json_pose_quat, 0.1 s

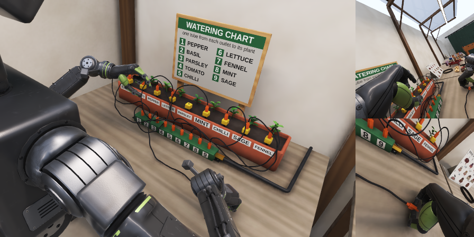R 404 -339 -3, 0 0 -100, 94 -34 0, 6, tips 17 27 107, 19 51 107, 6 45 63, -10 42 56, -22 41 51. L 488 67 254, 18 -75 -64, -39 54 -74, 23, tips 15 -20 124, 15 -73 125, 7 -43 74, -10 -40 66, -21 -39 60. Base. Camera -101 -469 664, 70 45 -56, 58 -81 8
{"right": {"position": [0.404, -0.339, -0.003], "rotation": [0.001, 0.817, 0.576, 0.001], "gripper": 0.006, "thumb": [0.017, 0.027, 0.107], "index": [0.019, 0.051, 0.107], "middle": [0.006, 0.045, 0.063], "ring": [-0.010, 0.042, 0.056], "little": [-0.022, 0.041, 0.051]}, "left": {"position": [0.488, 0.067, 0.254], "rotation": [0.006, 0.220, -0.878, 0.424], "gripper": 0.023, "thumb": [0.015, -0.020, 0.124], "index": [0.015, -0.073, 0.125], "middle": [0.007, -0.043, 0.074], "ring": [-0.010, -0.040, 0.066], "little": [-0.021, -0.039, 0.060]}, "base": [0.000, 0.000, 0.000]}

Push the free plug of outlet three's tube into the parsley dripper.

{"right": {"position": [0.403, -0.339, -0.005], "rotation": [0.001, 0.817, 0.576, 0.000], "gripper": 0.000, "thumb": [0.018, 0.030, 0.105], "index": [0.022, 0.043, 0.103], "middle": [0.006, 0.045, 0.062], "ring": [-0.011, 0.043, 0.056], "little": [-0.021, 0.041, 0.052]}, "left": {"position": [0.489, 0.067, 0.254], "rotation": [0.005, 0.221, -0.878, 0.424], "ring": [-0.010, -0.040, 0.067]}}
